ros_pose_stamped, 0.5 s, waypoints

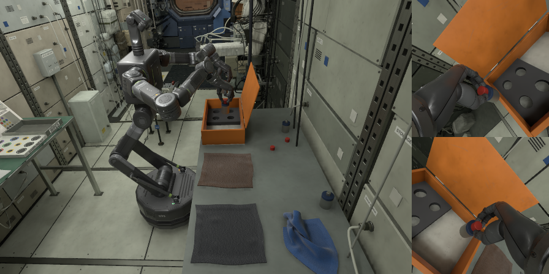R 484 -163 232, 0 0 -100, 97 24 0, 14, tips 16 32 124, 24 64 125, 6 58 125, -10 43 56, -22 42 51. L 480 152 221, -1 1 -100, -97 25 1, 15, tips 17 -30 124, 24 -60 125, 6 -60 125, -10 -43 56, -22 -42 51. Base. Camera 503 -1380 797, -10 83 -55, 99 7 -7
right_pose: {position: {x: 0.4841, y: -0.1634, z: 0.2321}, orientation: {x: -0.617, y: -0.787, z: -0.001, w: 0.001}}
right_gripper: {position: 0.0136}
right_thumb: {thumb_x: 0.0161, thumb_y: 0.0320, thumb_z: 0.1241}
right_index: {index_x: 0.0241, index_y: 0.0636, index_z: 0.1255}
right_middle: {middle_x: 0.0058, middle_y: 0.0577, middle_z: 0.1249}
right_ring: {ring_x: -0.0101, ring_y: 0.0428, ring_z: 0.0559}
right_little: {little_x: -0.0219, little_y: 0.0423, little_z: 0.0509}
left_pose: {position: {x: 0.4798, y: 0.1525, z: 0.2210}, orientation: {x: 0.613, y: -0.790, z: -0.004, w: 0.000}}
left_gripper: {position: 0.0154}
left_thumb: {thumb_x: 0.0170, thumb_y: -0.0295, thumb_z: 0.1240}
left_index: {index_x: 0.0236, index_y: -0.0597, index_z: 0.1251}
left_middle: {middle_x: 0.0059, middle_y: -0.0602, middle_z: 0.1248}
left_ring: {ring_x: -0.0104, ring_y: -0.0434, ring_z: 0.0560}
left_little: {little_x: -0.0221, little_y: -0.0418, little_z: 0.0508}
base: {forward: 0.0000, left: 0.0000, turn_left: 0.000}

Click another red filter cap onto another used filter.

right_pose: {position: {x: 0.4837, y: -0.1615, z: 0.2330}, orientation: {x: -0.617, y: -0.787, z: -0.001, w: 0.000}}
right_gripper: {position: 0.0001}
right_thumb: {thumb_x: 0.0181, thumb_y: 0.0490, thumb_z: 0.1181}
right_index: {index_x: 0.0216, index_y: 0.0467, index_z: 0.1188}
right_middle: {middle_x: 0.0061, middle_y: 0.0568, middle_z: 0.1241}
right_ring: {ring_x: -0.0105, ring_y: 0.0423, ring_z: 0.0564}
right_little: {little_x: -0.0213, little_y: 0.0415, little_z: 0.0516}
left_pose: {position: {x: 0.4794, y: 0.1544, z: 0.2211}, orientation: {x: 0.613, y: -0.790, z: -0.004, w: 0.000}}
left_gripper: {position: 0.0003}
left_thumb: {thumb_x: 0.0160, thumb_y: -0.0485, thumb_z: 0.1180}
left_index: {index_x: 0.0221, index_y: -0.0511, index_z: 0.1221}
left_middle: {middle_x: 0.0060, middle_y: -0.0489, middle_z: 0.1196}
left_ring: {ring_x: -0.0106, ring_y: -0.0436, ring_z: 0.0559}
left_little: {little_x: -0.0217, little_y: -0.0418, little_z: 0.0507}
